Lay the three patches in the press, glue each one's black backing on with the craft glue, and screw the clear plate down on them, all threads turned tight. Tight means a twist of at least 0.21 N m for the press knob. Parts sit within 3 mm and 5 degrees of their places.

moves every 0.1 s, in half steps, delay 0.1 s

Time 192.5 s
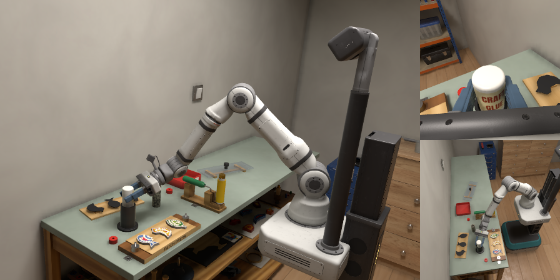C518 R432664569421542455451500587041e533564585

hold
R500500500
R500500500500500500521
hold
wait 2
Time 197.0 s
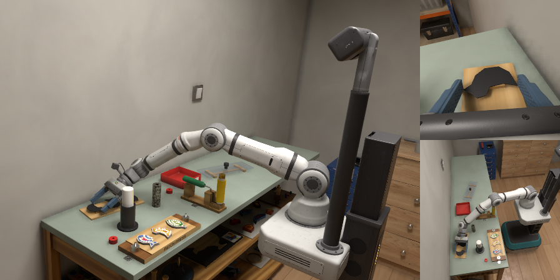C518 R400688596435554446436500577086e513608602

hold
R500490500
R501478499501498501500
R509456494507490504500
R519434488514480509500
R533408474527464513500
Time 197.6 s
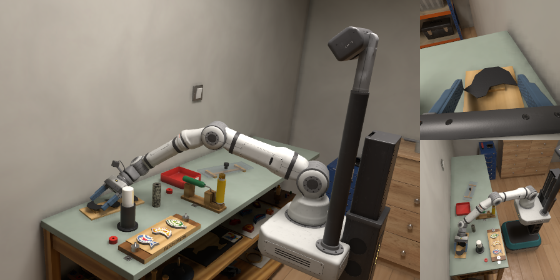C518 R401684595436554445434498575086e514605602

R546392464535448519500
R557380455545434523500
R563382456548426526500
R567390454551420526500
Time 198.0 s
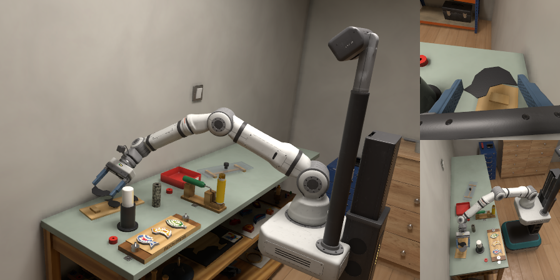C518 R408664589448560439415475547086e520589599

R568406456551418523500
R568430456549418519500
R570452454548416515500
R570476457545414509500
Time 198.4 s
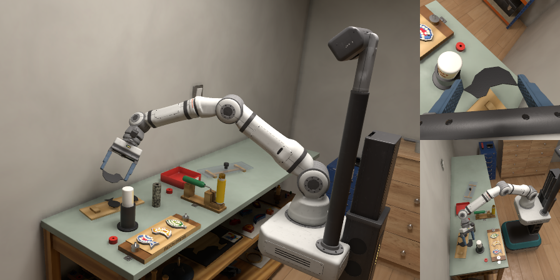C518 R421645580471575441412454485086e526576592

R570492460545414503500
R570506460542414498500
R570514460540412492500
R570528463537412484500
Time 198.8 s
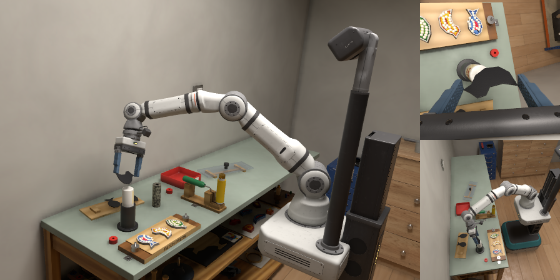C518 R435642571499591458441465427086e527572583

R570538466537412478500
R570544466536414471500
R570546466534414464500
R568558467533418457500
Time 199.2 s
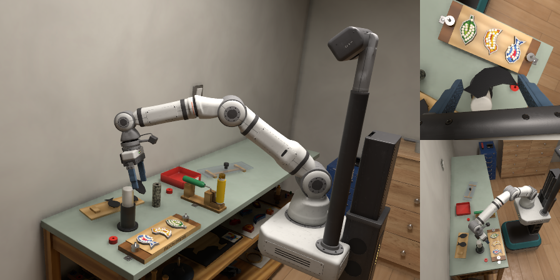C518 R449648564528595490492492401086e524574571

R564568468533420451500
R561582471532424441500
R557590472532430435500
R546594478529446444500
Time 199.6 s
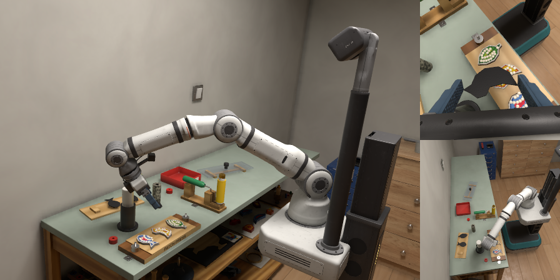C518 R462661558552579533547506412086e519586555

R534582481522460462500
R521558488513476479500
R513536493506488489500
R504516499
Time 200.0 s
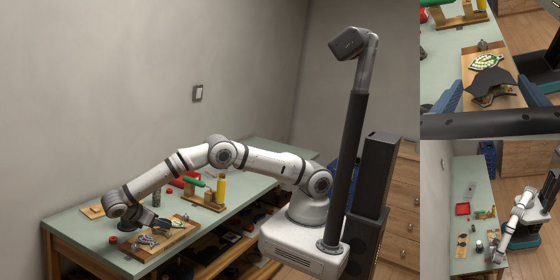C518 R469678554558554561572501431086e515603543

hold
R500500500
hold
hold
R497510497501498501500
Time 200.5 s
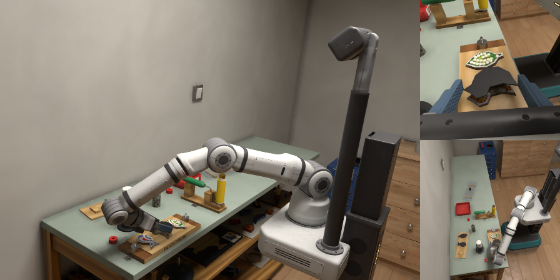C518 R470680554558553562573500432086e514605542

R496518496
R496522496
R497518500
R500512500
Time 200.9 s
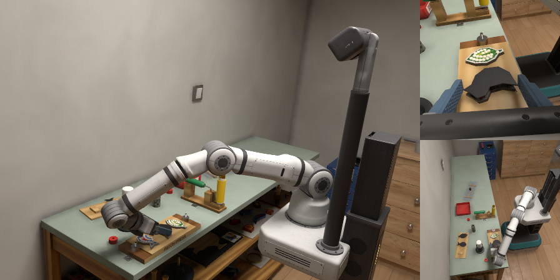C518 R469683553557553563574501433086e514607541

R500508500
hold
hold
hold
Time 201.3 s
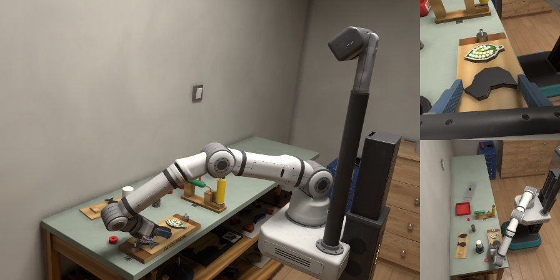C518 R469685553557553563574501433086e514609541

R500500500500500500509
hold
hold
hold
hold
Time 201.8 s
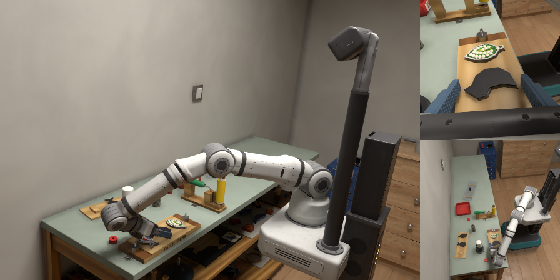C518 R469685553557553563574501433095e514609541

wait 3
R500490500
R500478500499500501514
R497454503497504503500
R494434508496510507500
R487410515491520517500
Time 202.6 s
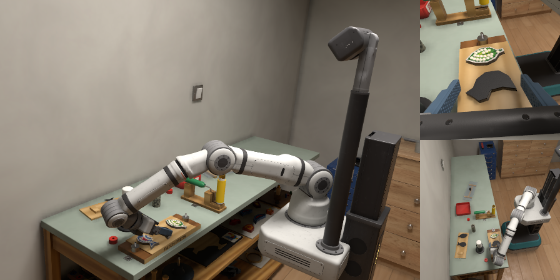C518 R469681553557554562574501432095e514606542

R479398521485532528500
R467400529478548544500
R457418536474562553500
R451440542472574555500
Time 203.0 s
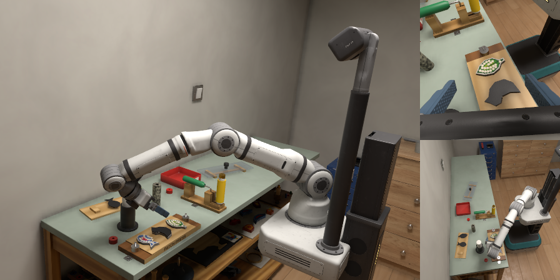C518 R465662557557569544557506418109e517591551

R447458543473580546500
R441472546473586538500
R437476547470588532500
R439482549470590526500
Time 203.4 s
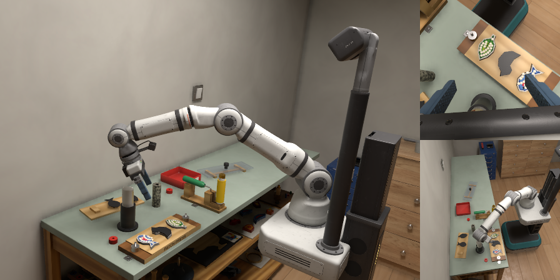C518 R454652566542591502504500400109e521579568

R439486549469590519500
R439500549467592509500
R436514551466592502500
R437536553465590495500
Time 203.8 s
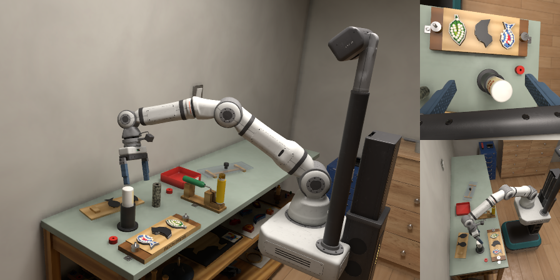C518 R442649576516591463446477419109e522578584

R437550553462590490500
R436566554458590482500
R436570557455590480500
R434574559454588478500
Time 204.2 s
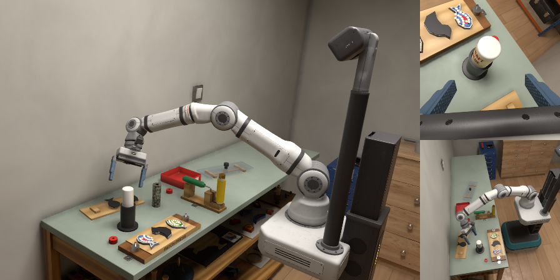C518 R429658587489578438409468475109e521586597

R437574559455586477500
R441568554456576478500
R450560549461566480500
R464544535471546484500
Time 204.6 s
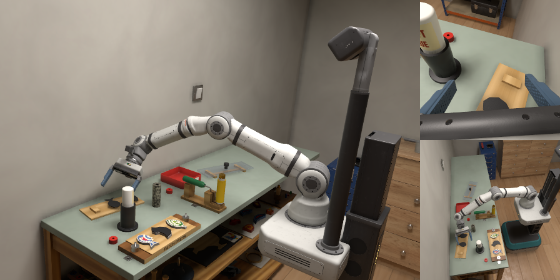C518 R416672599460560431409485539109e518598608

R477530520480530488500
R490514507
hold
R501500499500500500500
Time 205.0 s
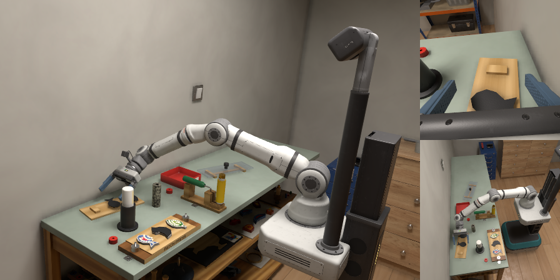C518 R411679605448553433421500561109e517605611

hold
hold
R499512501
R499524504501502501500
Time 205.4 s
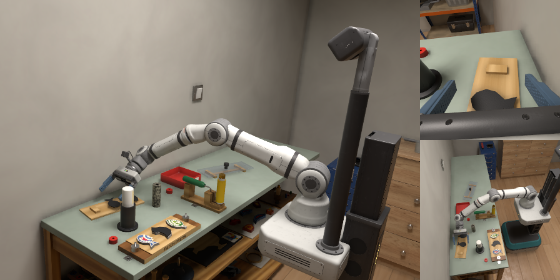C518 R411679605448553433421500561109e517605611

R500538506
R500540506500504500500
R501532504
R500518503500500500475
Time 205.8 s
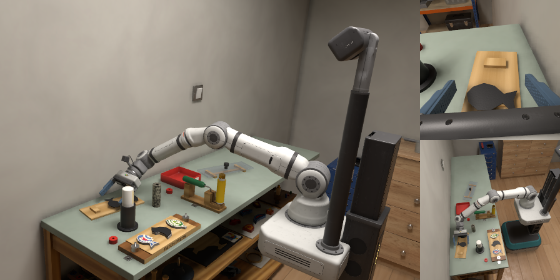C518 R411685606447553434422500562109e517608611

R500508500
R500504500
hold
hold
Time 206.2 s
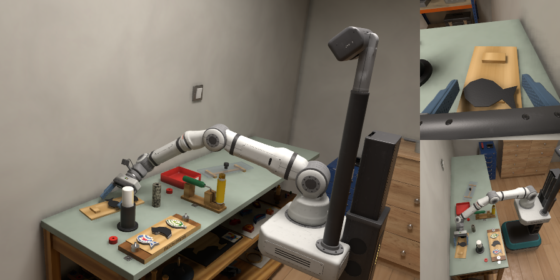C518 R411688606447553434422500562095e516611612

hold
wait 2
R501492499
R503480497501500501500
R507458490507492504500
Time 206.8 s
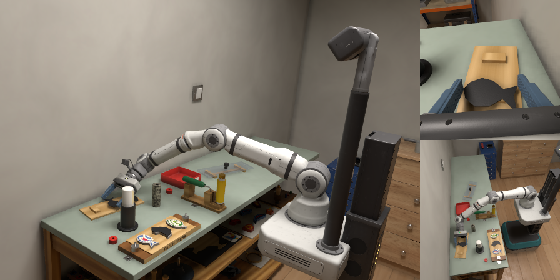C518 R411688606447553434422500562086e516610612

R514440480517480509500
R526424464528460515500
R536412451538444522500
R545406440545428526500
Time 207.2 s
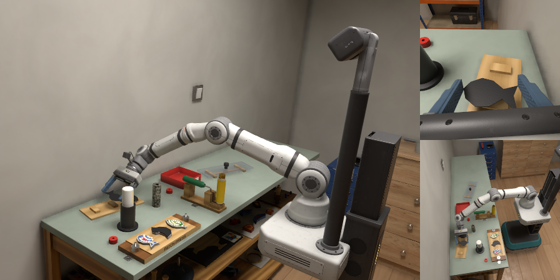C518 R414677602453557433415489551086e518601609

R550406434551420529500
R552406433552414528500
R552408436551414526500
R552418438549412525500
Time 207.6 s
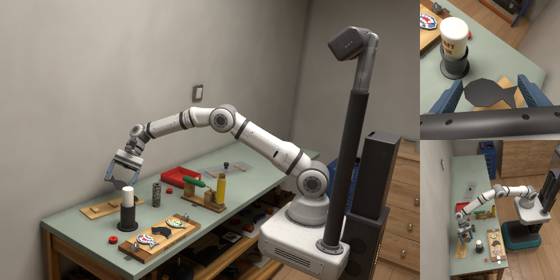C518 R423658589476573436407464494086e521586599

R552434438546412519500
R549456438545410512500
R549476441542412506500
R549494441541412499500
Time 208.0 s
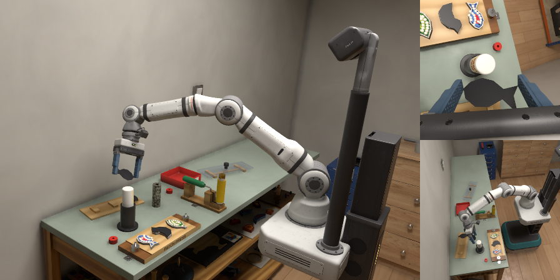C518 R432645577499590456436466431086e524576586

R550502443540412495500
R547508443538412488500
R547514445538412482500
R546524447537414475500
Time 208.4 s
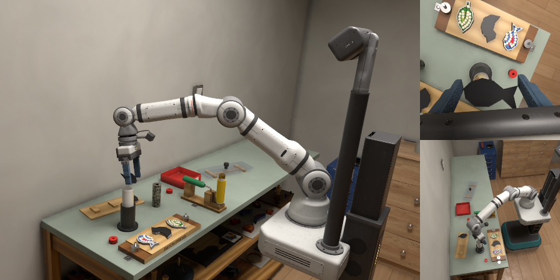C518 R442645565519598489490491401086e523575572

R546536447537416469500
R543558447537420461500
R542578448539422454500
R540598450540424447500
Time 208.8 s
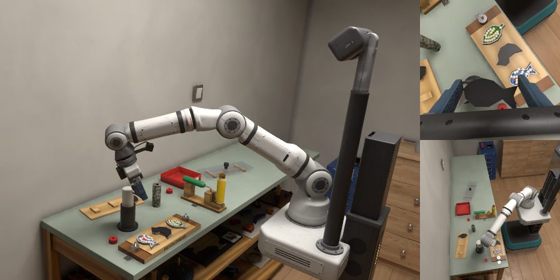C518 R451652554533590529547511413086e521581555

R537604452540428444500
R532598458536442454500
R523582466527458465500
R513556479517474480500
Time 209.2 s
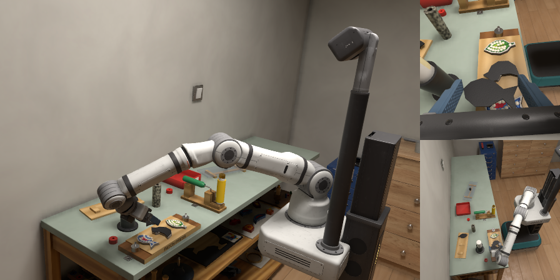C518 R458672545537563569586505449086e518601537

R507536487510488490500
R503516494503496497500
hold
hold
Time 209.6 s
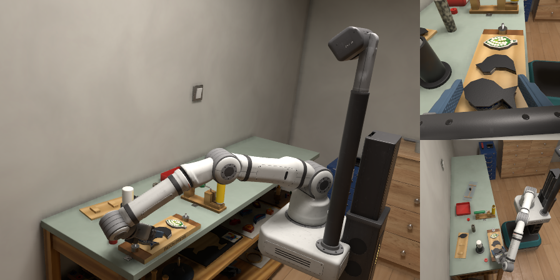C518 R460680542534553578592500460086e517610531

hold
hold
R500508503
R500516503
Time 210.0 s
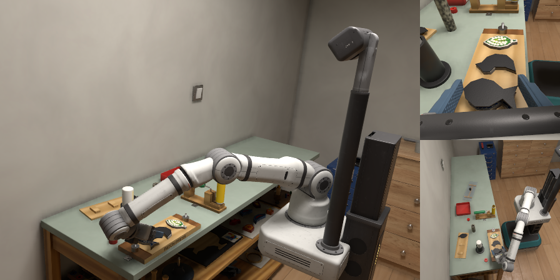C518 R460680542534553578592500460086e518610531

R500520500
R500516500
R500512500
R500508500
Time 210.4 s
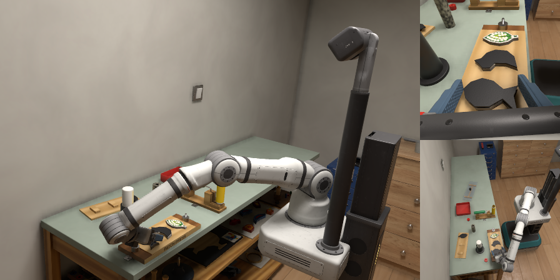C518 R460684542534553578592500460086e517612531

R500504500
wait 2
R500500500
hold
R500500500500500500509
hold
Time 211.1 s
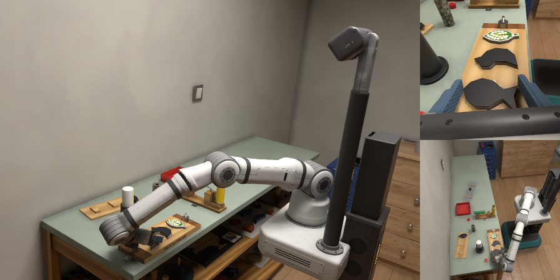C518 R460685542534553578592500460086e517613531

hold
hold
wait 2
R500490500
R500480500499500501514
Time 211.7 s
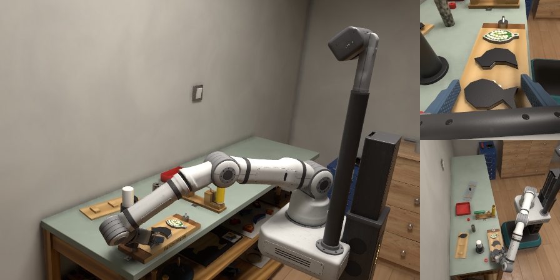C518 R460685542534553578592500460095e517613531

R500460506496504504500
R498442513493510507500
R494418525487520515500
R491404537481532524500
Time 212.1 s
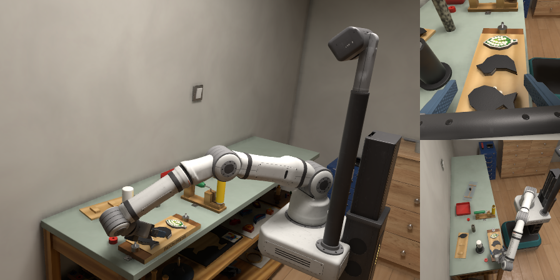C518 R460678543535556575590501457109e518606533

R485394548471548536500
R481396555465562545500
R478410561465570545500
R478432563467574541500
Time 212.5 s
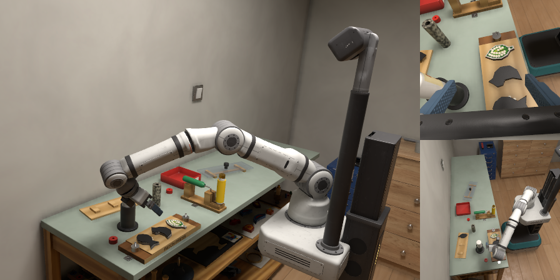C518 R457658552539576552572510431109e520587546

R477460565467578532500
R474480568467582526500
R472494569469584519500
R469502569470586515500
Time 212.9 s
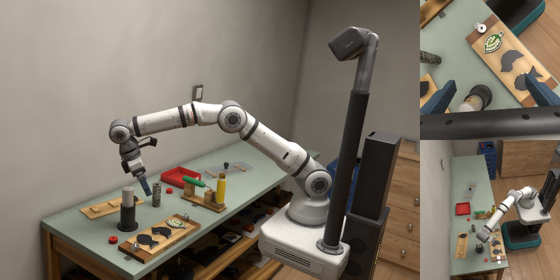C518 R453648565536593511523503403109e523576565

R469504569470588512500
R468506570469590508500
R468510570466590502500
R467516572466590497500
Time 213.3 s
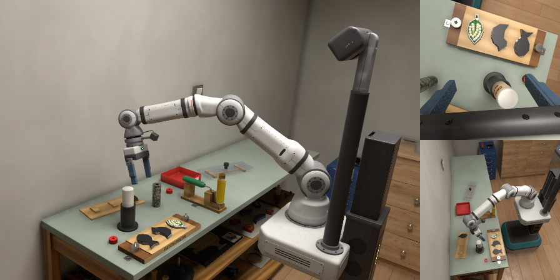C518 R447648579522594473463482409109e524575583

R465526573465588492500
R465532576463588488500
R465540576461588485500
R464544577459588481500
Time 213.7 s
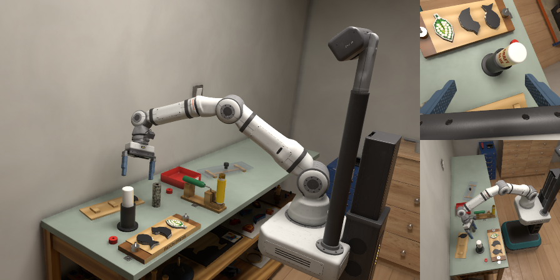C518 R440653594499583444417468454109e526578598

R464546577456586478500
R464548580455584477500
R466558575456578475500
R471564568459566475500
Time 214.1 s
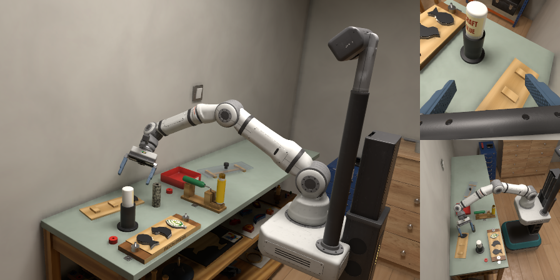C518 R433662610471565430405477519109e526586612

R478566549468548481500
R485560534479530487500
R493542515490514496500
R499526504
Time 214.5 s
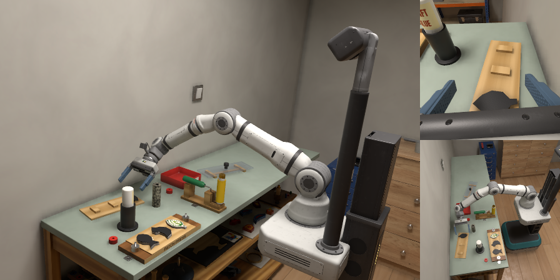C518 R429675621453554430417499555109e525596620

R500512500500502500500
hold
hold
hold
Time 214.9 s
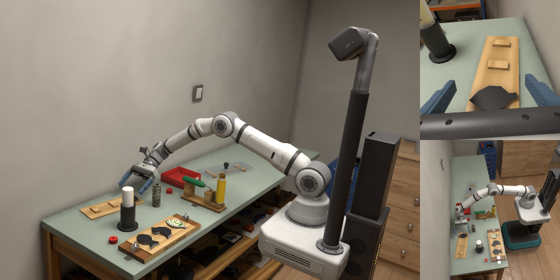C518 R428679621452553431418500557109e525599621

R501510501
R501524504
R501538507500502500500
R501542507
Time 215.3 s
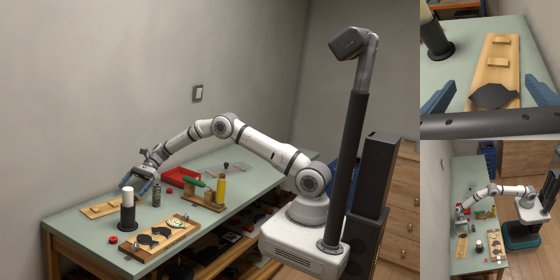C518 R428682622452554431418500557109e524600621

R501532504
R501518501500502500478
R500506500
R500502500
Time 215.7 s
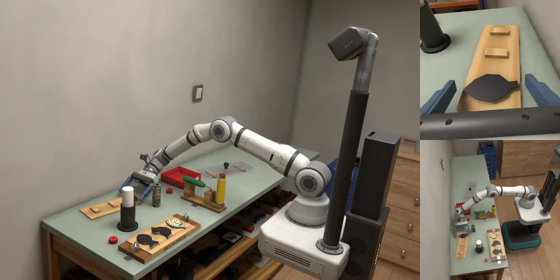C518 R428688623451553431419500558109e523604622

R500502500
hold
hold
hold
hold
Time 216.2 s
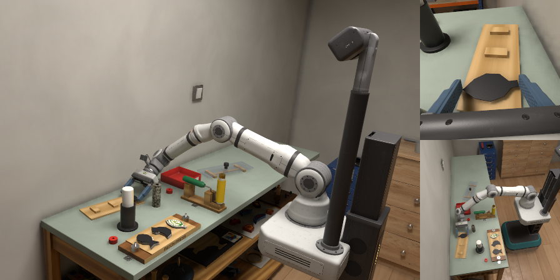C518 R428688623451553431419500559089e523604622

R500492500
R501480499501498501500
R503458494504496501500
R507436490508490503500
R516416482517480509500
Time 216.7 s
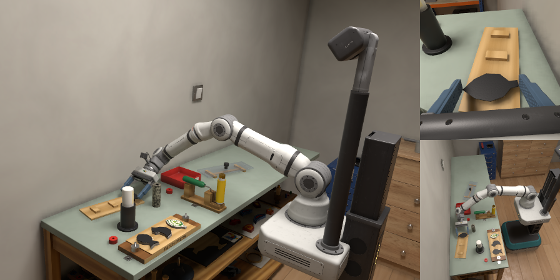C518 R429684622451554432418499558089e524601622

R526404475527468513500
R537410461535454516500
R547426451542440518500
R554452444546428516500
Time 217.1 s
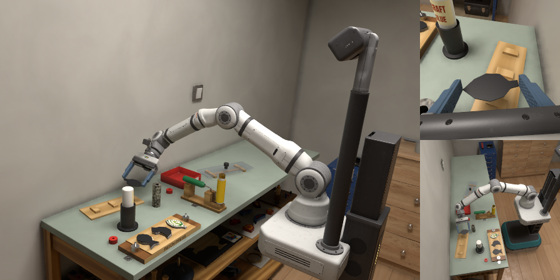C518 R433667617460562432409484538089e528587616

R559472443546420513500
R560490441545416509500
R562498443542412506500
R562502446538410502500
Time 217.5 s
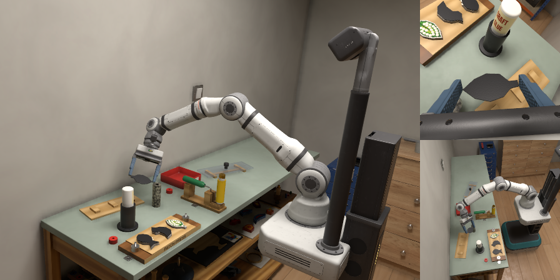C518 R444660606488580441406472481089e530576606

R562502446537408498500
R560504447534406495500
R560502447533406491500
R560502450530404485500
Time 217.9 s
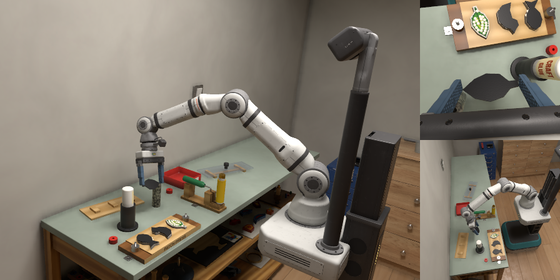C518 R456660595518592466438484423089e529571592

R557500453529404481500
R554502453527402473500
R553504454527404468500
R550510454527406462500
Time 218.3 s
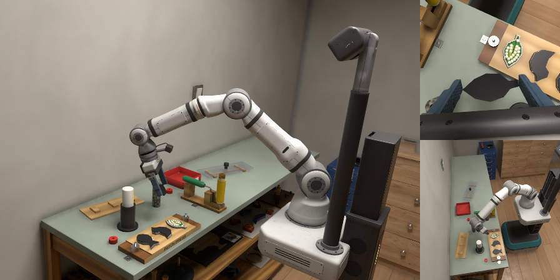C518 R467660585540591506500506400089e529568576

R547520457526408458500
R544538460526414449500
R539558465526424444500
R527572471523442452500
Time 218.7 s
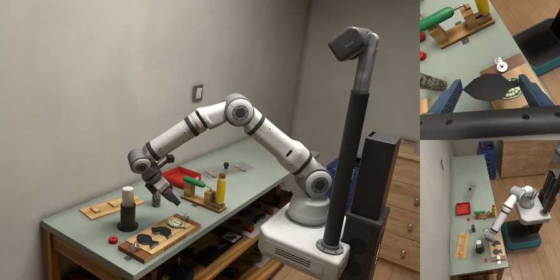C518 R477665576546573550563513423089e527571559

R519572479515458466500
R513554487509476483500
R507534493504488493500
R503516497
